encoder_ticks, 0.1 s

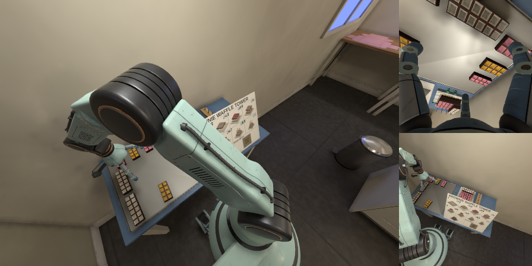R joints -35 36 89 -15 55 47, 441 274 108, 0 -16 -99, 100 -6 1, 142, tips 0 -88 143, 77 44 143, -76 44 143. Torso joints 279. Base. Camera 31 166 700, 48 -36 -80, -60 -80 0
1653,2455,3066,1879,2672,2586,142,0,-88,143,77,44,143,-76,44,143,279,0,0,2048

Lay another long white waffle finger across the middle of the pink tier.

1619,2506,3042,1858,2651,2788,142,0,-88,143,77,44,143,-77,44,143,279,0,0,2048
